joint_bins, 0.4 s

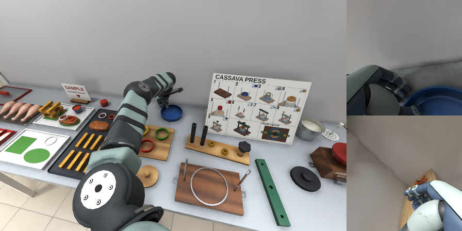R joints 154 72 77 127 73 34 61, 496 -316 503, 89 45 6, 45 -89 -10, 81, tips 13 -10 103, 18 89 104, 3 90 105, -11 90 102. L joints 101 56 45 44 56 -3 -9, 494 645 15, 8 -17 -98, -11 -98 16, 24, tips 13 -21 105, 18 -58 105, 3 -57 105, -10 -58 102. Torso joints 757. Base. Head 52 44. Camera 104 65 614, 44 57 -70, 79 -61 0

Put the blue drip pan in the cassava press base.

128 128 128 128 128 128 128 255 128 128 128 128 128 128 128 128 128 128 128 128 128 128 128 128 128 128 128 43 128 123 128 128 131 128 128 132 128 128 132 128 128 128 128 128 128 128
